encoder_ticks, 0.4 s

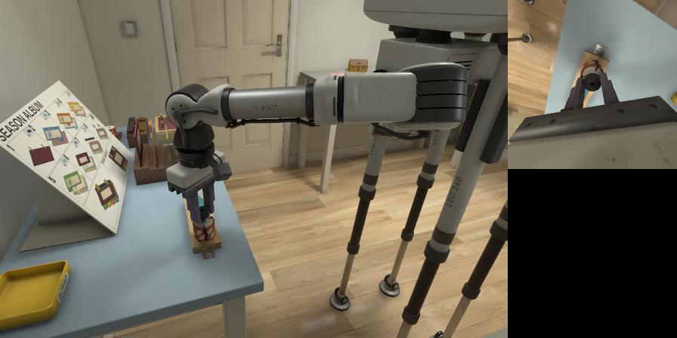R joints -59 113 95 96 67 83 -160, 757 89 83, 0 0 -100, 81 58 0, 29. Torso joints 540. Base. Camera 804 584 460, -27 -83 -49, -95 31 -1
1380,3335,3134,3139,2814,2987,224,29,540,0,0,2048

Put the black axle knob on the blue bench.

1387,3333,3125,3125,2813,3001,279,0,540,0,0,2048
